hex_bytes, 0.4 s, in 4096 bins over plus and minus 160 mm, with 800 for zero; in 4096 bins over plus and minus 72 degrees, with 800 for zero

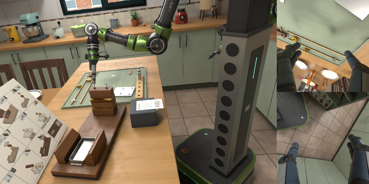R 510 530 1303, -24 91 34, -52 -42 74, 126, tips 0 -75 146, 12 74 147, -12 74 147. L -302 400 1011, -25 95 19, 19 24 -95, 117, tips 0 68 145, 12 -66 146, -12 -66 147. Base. Camera 1386, -5 47 88, 99 11 0

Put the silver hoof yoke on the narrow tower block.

7FC7FE7FF800800800000800800800800800800800800800CD09DB83D7398F19AF110800800800800800800800800800800800800
